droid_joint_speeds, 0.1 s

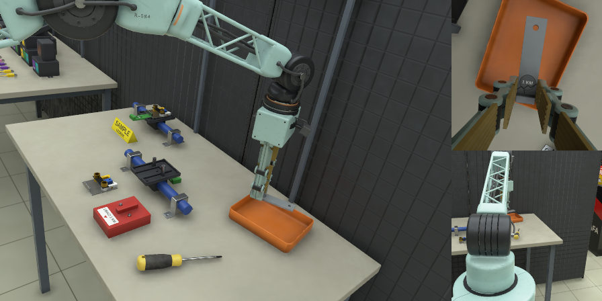R joints 35 67 42 0 71 49, 910 -617 105, 0 0 -100, -100 -10 0, 29. Torso joints 157. Base. Camera 94 -878 651, 80 38 -47, 49 -85 16

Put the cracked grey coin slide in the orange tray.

[0.00, -0.03, 0.05, 0.00, -0.03, 0.00, 1.00, 0.000, -0.028, -0.079, 0.06]
